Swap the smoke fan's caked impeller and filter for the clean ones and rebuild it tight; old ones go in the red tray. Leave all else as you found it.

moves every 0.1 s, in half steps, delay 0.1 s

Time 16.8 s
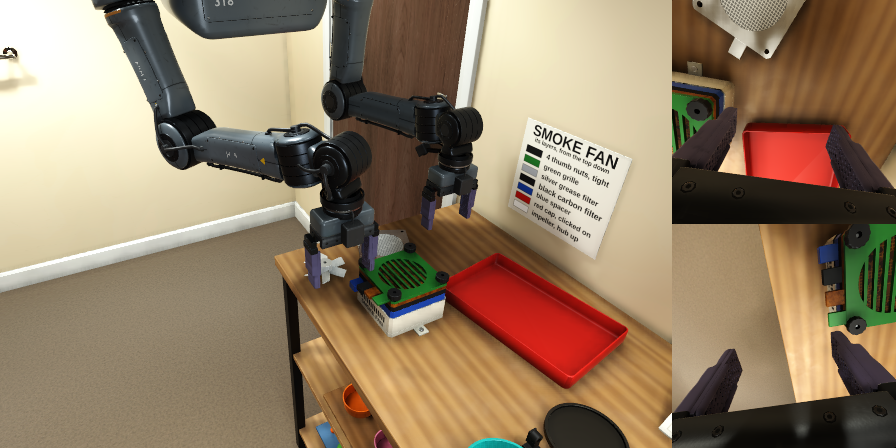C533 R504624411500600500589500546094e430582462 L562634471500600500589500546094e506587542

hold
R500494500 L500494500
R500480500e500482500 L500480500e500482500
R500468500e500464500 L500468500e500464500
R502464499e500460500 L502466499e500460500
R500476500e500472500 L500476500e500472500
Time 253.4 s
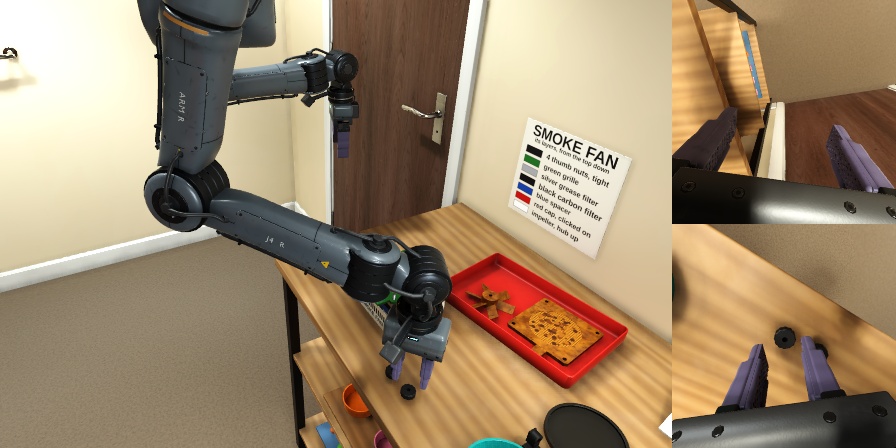C533 R533656382500600500408500539036e448577401 L504623544500600500487500599094e421572507

hold
R500516500500520500500
R498534501500536500500
R499542503500526500500
R501540502500512500500
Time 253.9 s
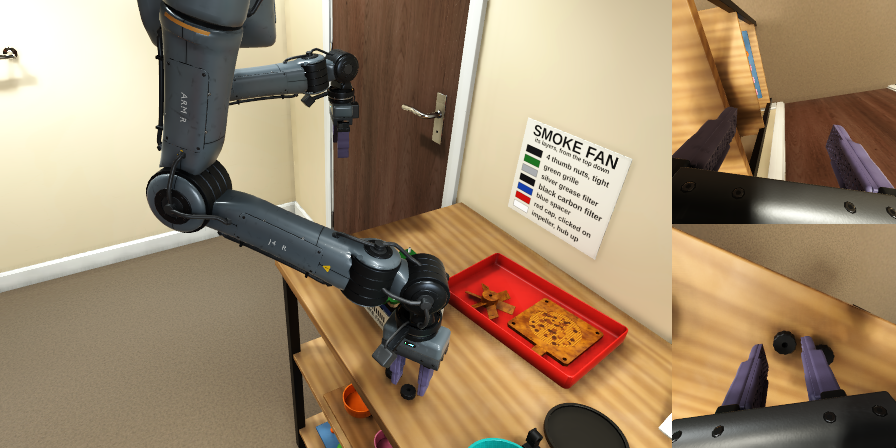C533 R533661383500600500415500553036e449577401 L504623544500600500487500599094e421572507

R500530500
R499518498
hold
hold
hold
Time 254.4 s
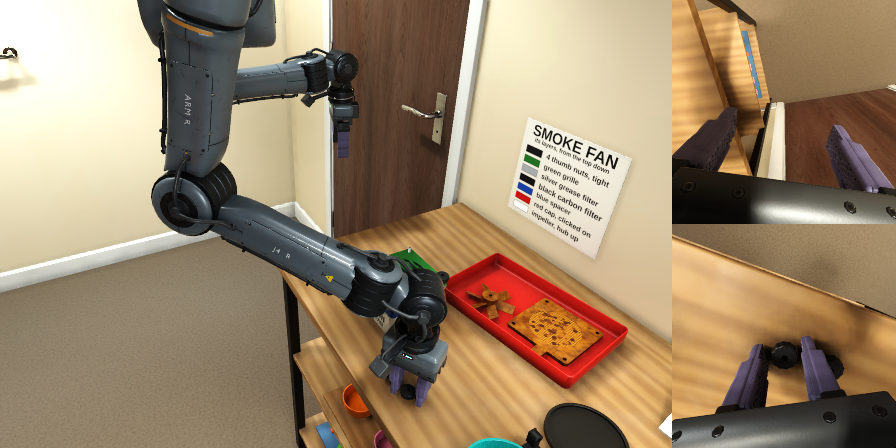C533 R533667383500600500416500555036e451578400 L504623544500600500487500599094e421572507

hold
R498500501500500500464
hold
hold
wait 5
R502478504500474500500
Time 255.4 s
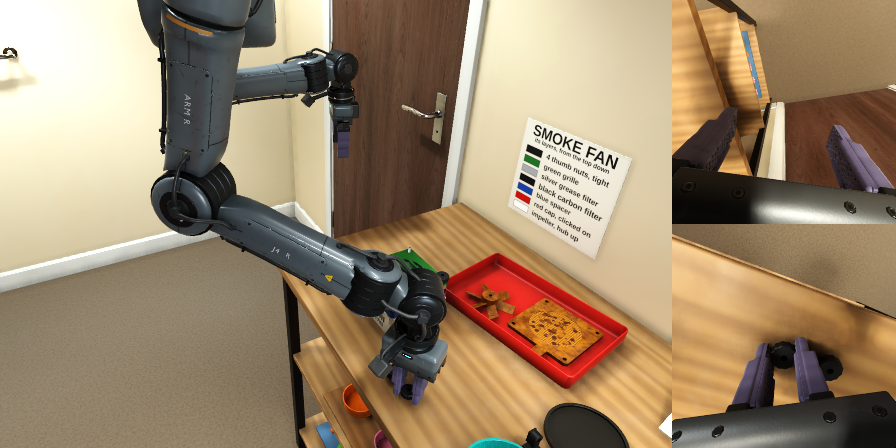C533 R532667383500600500416500555025e451578400 L504623544500600500487500599094e421572507

R503452512500444500500
R504432536500420500500
R508418567502406499500
R510416591500400500500
R511420603500398500500
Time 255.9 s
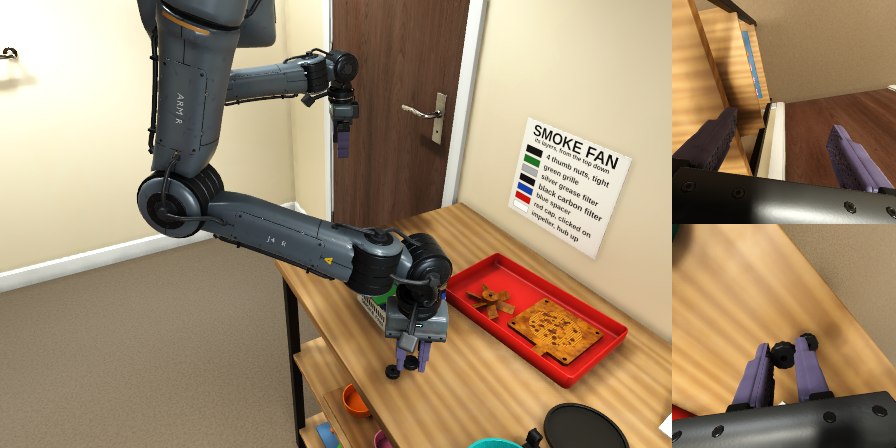C533 R534653391500600500400500502025e447577397 L504623544500600500487500599094e421572507

R513444607501398502500
R514470609501398502500
R514488609501396502500
R511496608501398502500
R512500609503398501500
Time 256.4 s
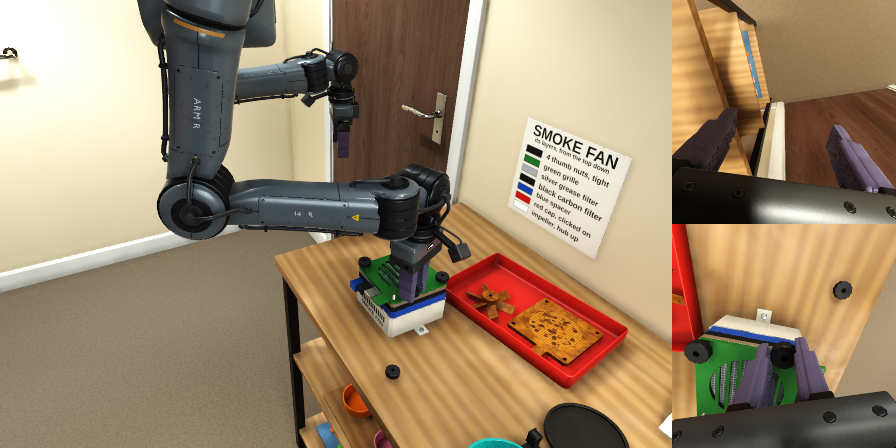C533 R537640420500600499443500418025e454579398 L504623544500600500487500599094e421572507

R512502609502398499500
R513500607500398500500
R512500600501402502500
R510500586501416502500
R505500562500436500500
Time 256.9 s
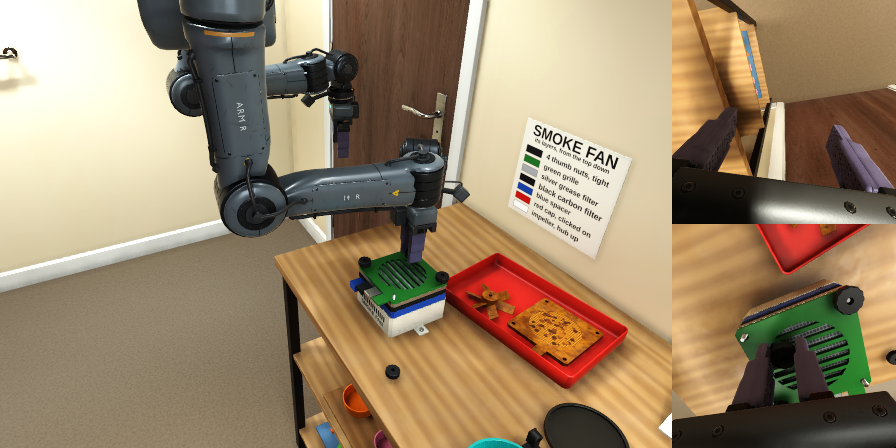C533 R540640449500600499536499407025e472580404 L504623544500600500487500599094e421572507

R503500530500466500500
R500500509503490501500
hold
R500500500
R502500499500498500500
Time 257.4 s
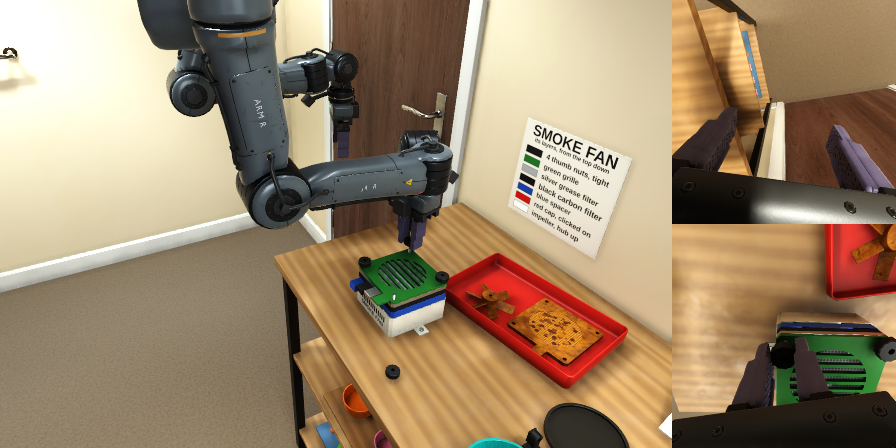C533 R541640457500600500563500422025e478580407 L504623544500600500487500599094e421572507

R502504499500490500500
R500510500500476500500
R502512499500450500500e515500484
R502512499500434500500e513500485
R500506500500456500500
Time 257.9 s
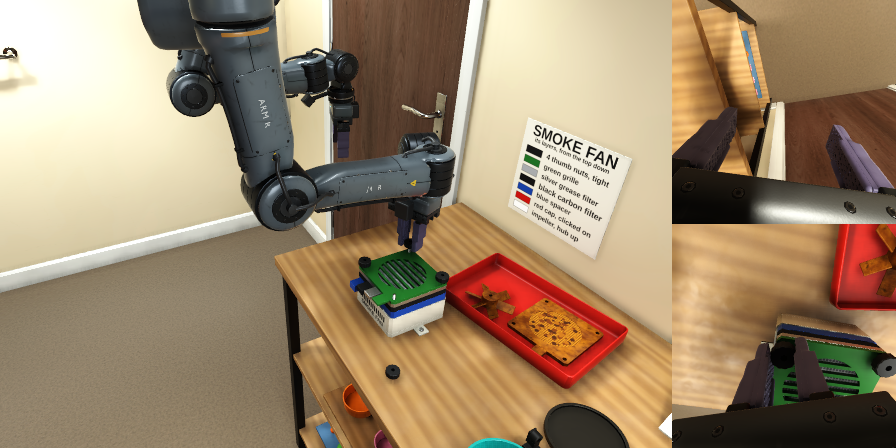C533 R541641457500600500578500437025e480580405 L504623544500600500487500599094e421572507

R502502499500484500500
R500500500500498500500
hold
hold
R500504500500550500500
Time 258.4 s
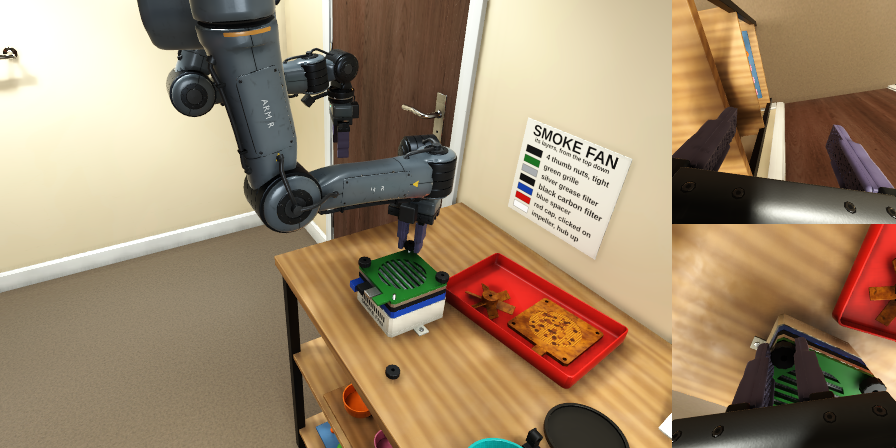C533 R541642457500600500589500454025e482580405 L504623544500600500487500599094e421572507

R500508500500598500500
R501506502500614500500
R501502502500616500500
R501502502499616498500
R501502502500616500500
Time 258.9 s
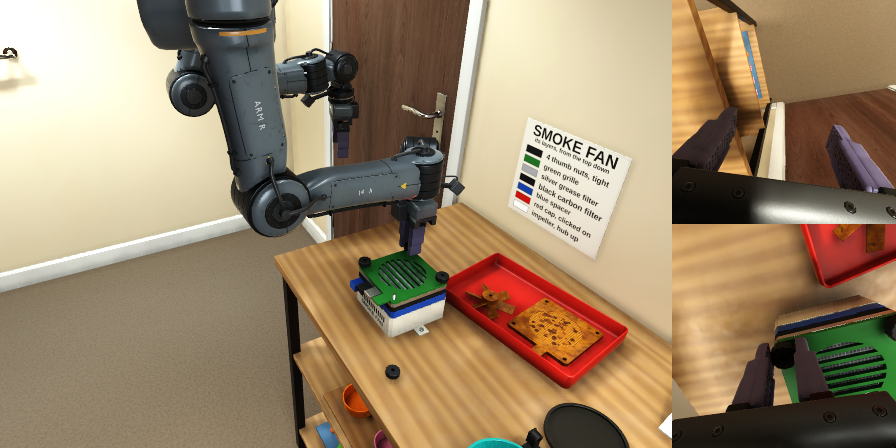C533 R541643457500600500529500404025e477580402 L504623544500600500487500599094e421572507

R501502502500618500500
R501502502500618500500
R501502502500616500500
R501502502500616500500
R502502504500616500500
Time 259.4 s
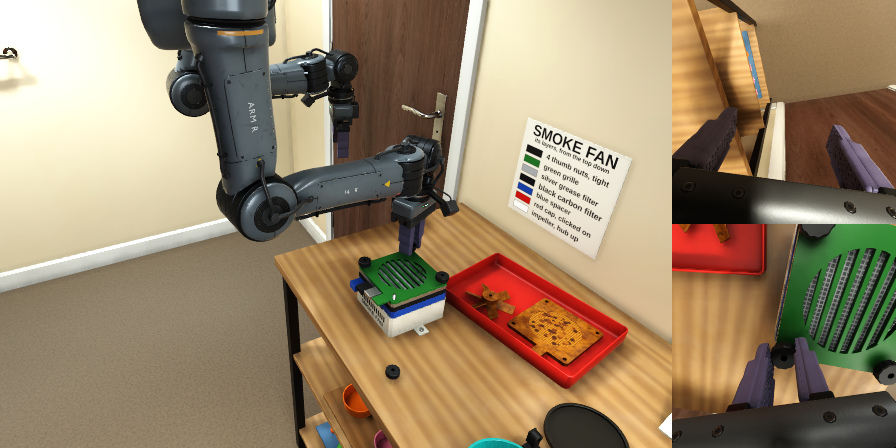C533 R541643457500600500427500431025e473580400 L504623544500600500487500599094e421572507

R502502504500616500500
R502502504500618500500
R503502501500616500500
R503502501500616500500
R503502501500616500500
